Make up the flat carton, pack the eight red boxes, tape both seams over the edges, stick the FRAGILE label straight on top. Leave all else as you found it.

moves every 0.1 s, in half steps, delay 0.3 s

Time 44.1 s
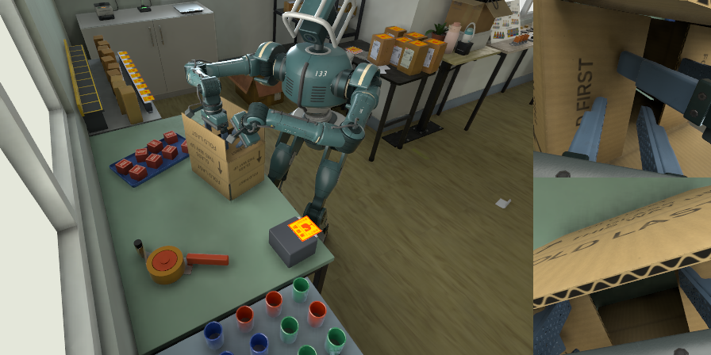C541 R456673495502600497437504578104e429635565 L475666487461579547450439561030e568642461

L537428507499470498500
L537442522499472498500
L538466544499474498500
L539492564499476498500
L539504574501478497500
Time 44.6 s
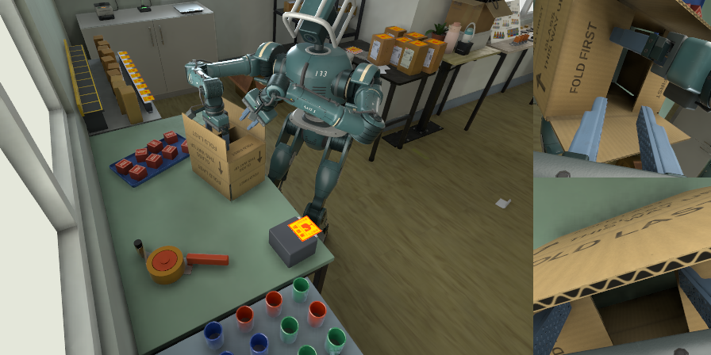C541 R457674495501600499437502578104e429635563 L486644488451580534434440545030e581628457

L540506576501478497500e514470502
L527506553501484497500
L510502522
hold
hold
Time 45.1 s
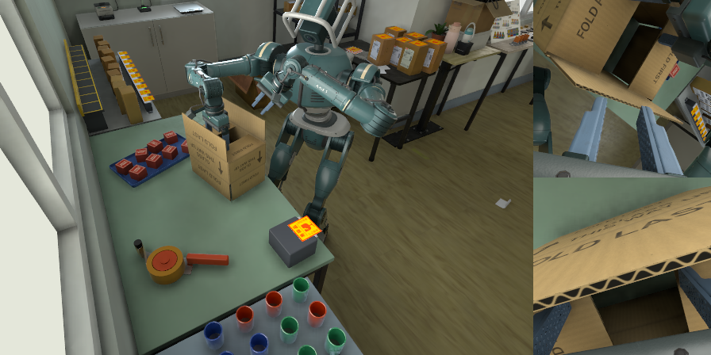C541 R456674495501600498437502578104e429635563 L496642504446581522425441531030e586622457

L500502500500500500500
hold
L492520502500494500500
L478548506500484500500
L474548501500486500500
